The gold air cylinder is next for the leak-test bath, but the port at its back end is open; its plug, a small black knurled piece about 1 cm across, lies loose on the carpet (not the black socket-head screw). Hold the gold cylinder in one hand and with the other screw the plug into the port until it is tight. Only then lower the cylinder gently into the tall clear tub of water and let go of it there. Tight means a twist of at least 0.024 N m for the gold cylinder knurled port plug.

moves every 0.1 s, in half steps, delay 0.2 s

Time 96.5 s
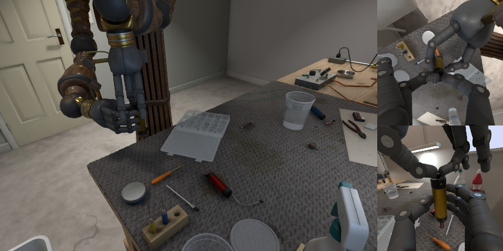C532 R460577384594500465465500406022t500480644i523519646m500519646r477519646e389549484 L459565383502600501490499599002t500512629i523405636m500492630r477405635e471520467

L500500502502604500500i500501500
L498500502502604500500i500501501r500499499
L498498500500594500500i500501501
L500498500500556500500
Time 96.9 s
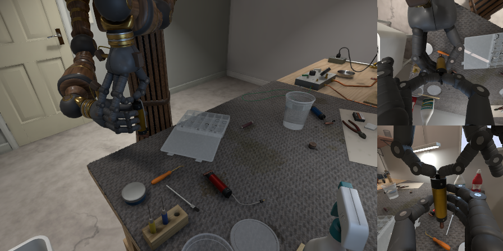C532 R460577384594500465465500406022t500480644i523519646m500519646r477519646e389549483 L459565384501600500563499578002t500512629i523408637m500492630r477409638e471520467

hold
L500500500
hold
Lm500503499
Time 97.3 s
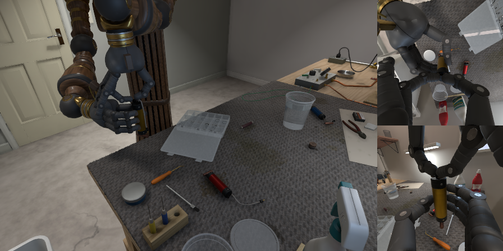C532 R459577384594500465465500406022t500480644i523519646m500519646r477519646e389549483 L459565384501600500590499543002t500512629i523408638m500492630r477408637e471521467

Lt500499500m500501500
Lt500501500m500499500
Lt500503500m500497500
Lt500504500m500496500
Lt500504500m500496500
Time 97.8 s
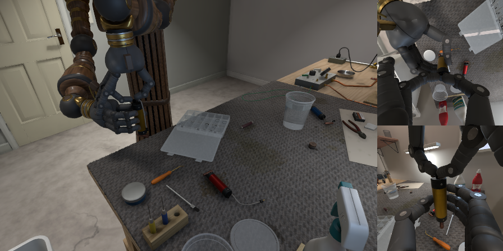C532 R459577384594500465465500406022t500480644i523519646m500519646r477519646e389549483 L458565384501600500590499543003t500513629i523408638m500491630r477408637e471521467

hold
Lt500503500
L500498502500490500500t500501500i500496497m500498500r500496497
L500498500502454500500i500493495r500493495
